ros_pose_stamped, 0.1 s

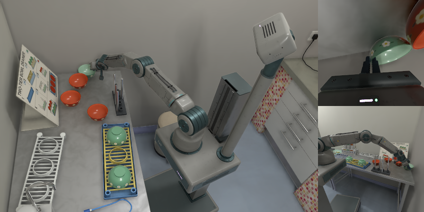R 258 -816 851, 9 -67 -74, 97 -9 21, 6. Base. Camera 676 585 2047, -40 -56 -72, -87 47 11
pose: {position: {x: 0.2580, y: -0.8155, z: 0.8509}, orientation: {x: 0.715, y: 0.599, z: -0.192, w: 0.306}}
gripper: {position: 0.0060}
base: {forward: 0.0000, left: 0.0000, turn_left: 0.000}

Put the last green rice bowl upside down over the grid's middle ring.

pose: {position: {x: 0.2464, y: -0.8110, z: 0.8527}, orientation: {x: 0.693, y: 0.624, z: -0.181, w: 0.312}}
gripper: {position: 0.0067}
base: {forward: -0.0001, left: 0.0000, turn_left: 0.000}
